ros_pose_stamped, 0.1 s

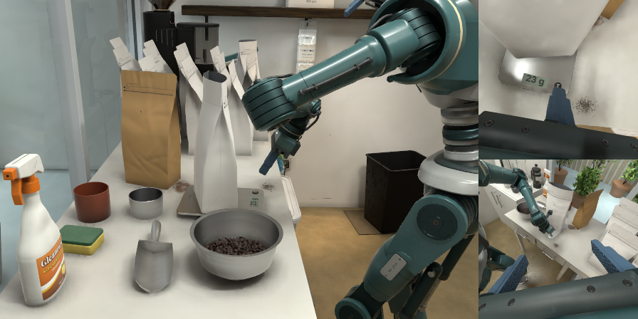R 328 -92 472, 20 80 -56, 95 -2 32, 110. L 374 268 91, 36 31 -88, 65 -76 0, 0. Camera -311 1075 527, 65 -67 -36, -71 -70 2
right_pose: {position: {x: 0.3275, y: -0.0919, z: 0.4718}, orientation: {x: -0.578, y: -0.669, z: -0.417, w: 0.209}}
right_gripper: {position: 0.1100}
left_pose: {position: {x: 0.3744, y: 0.2679, z: 0.0905}, orientation: {x: -0.908, y: -0.338, z: -0.230, w: 0.084}}
left_gripper: {position: 0.0000}

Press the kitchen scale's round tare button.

right_pose: {position: {x: 0.3276, y: -0.0918, z: 0.4720}, orientation: {x: -0.578, y: -0.669, z: -0.417, w: 0.209}}
left_pose: {position: {x: 0.3873, y: 0.2763, z: 0.0605}, orientation: {x: -0.909, y: -0.338, z: -0.230, w: 0.084}}
left_gripper: {position: 0.0005}
